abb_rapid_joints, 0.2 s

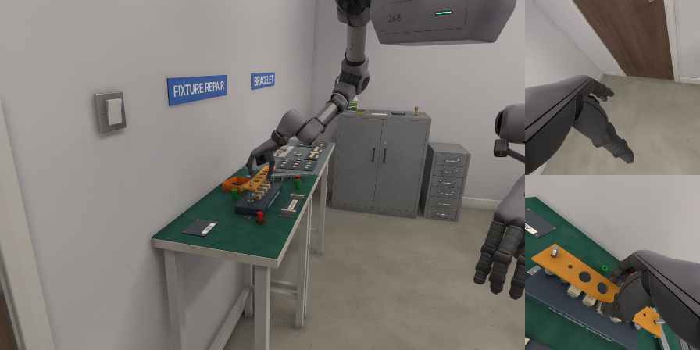R joints -44 23 106 -25 -51 87, 199 -456 101, 0 -1 -100, 57 -82 1, 38, tips 15 21 124, 23 74 126, 5 74 125, -12 42 56, -28 40 51. L joints -20 22 121 13 -63 12, 381 348 206, 0 0 -100, -100 0 0, 96, tips 15 12 123, 26 -105 124, 5 -106 125, -16 -106 122, -40 -102 103. Torso joints 680. Base. Camera 924 469 476, -59 -75 -30, -79 62 1
T_ROB_R: MoveAbsJ [-43.5,22.9,105.7,-25.2,-50.7,87.5], vmax, fine, tool0;
T_ROB_R: g_MoveTo 38.2;
T_ROB_R: Set_thumb [14.8,20.9,124.1];
T_ROB_R: Set_index [22.9,74.0,125.5];
T_ROB_R: Set_middle [5.0,74.1,124.7];
T_ROB_R: Set_ring [-11.7,42.4,56.0];
T_ROB_R: Set_little [-27.7,40.0,50.9];
T_ROB_L: MoveAbsJ [-19.8,21.9,121.0,13.2,-62.9,12.4], vmax, fine, tool0;
T_ROB_L: g_MoveTo 96.0;
T_ROB_L: Set_thumb [15.0,12.0,123.1];
T_ROB_L: Set_index [25.9,-105.4,124.4];
T_ROB_L: Set_middle [5.0,-106.2,125.3];
T_ROB_L: Set_ring [-16.1,-106.3,121.7];
T_ROB_L: Set_little [-39.7,-102.0,103.2];
Set_torso [680.0];
Set_base [0.0,0.0,0.0];

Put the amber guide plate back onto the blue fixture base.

T_ROB_R: MoveAbsJ [-42.2,21.6,102.6,-26.4,-48.6,87.6], vmax, fine, tool0;
T_ROB_R: g_MoveTo 23.4;
T_ROB_R: Set_thumb [17.2,47.3,116.8];
T_ROB_R: Set_index [22.0,58.9,122.4];
T_ROB_R: Set_middle [5.0,60.0,120.6];
T_ROB_R: Set_ring [-11.6,42.4,55.9];
T_ROB_R: Set_little [-27.3,39.3,51.4];
Set_base [-0.2,-0.1,0.0];
